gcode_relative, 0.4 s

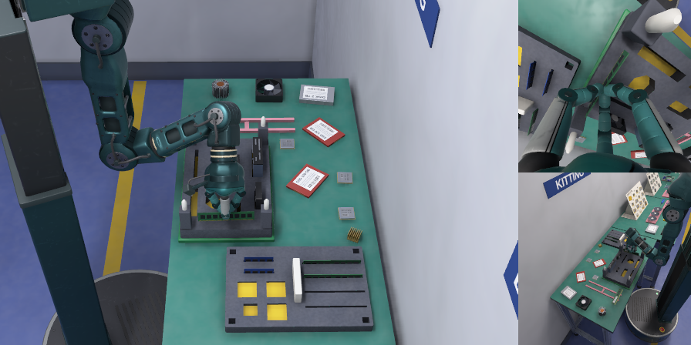R 261 -175 84, 0 -1 -100, 37 93 -1, 0, tips 0 -10 153, 6 3 152, -6 4 151. Base. Camera -128 -1233 1351, 29 64 -71, 92 -40 1

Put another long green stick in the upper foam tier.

G91 G1 X-3.8 Y-41.9 Z72.3 A-6.7 B-1.4 C3.2 S0.0
